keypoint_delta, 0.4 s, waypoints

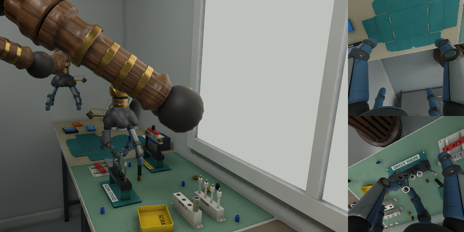R -188 353 975, 0 100 0, 67 0 74, 13, tips 0 -16 178, 117 0 177, 0 17 178, -115 0 177. L -610 280 1529, 0 100 0, 88 0 -48, 195, tips 0 110 179, 110 0 179, 0 -110 179, -110 0 179. Camera 520, 1 20 98, 100 -4 0

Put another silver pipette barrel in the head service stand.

R499520500511500508494500489t500511494i500500500m500483491r500500500 L500500500500500500500500500
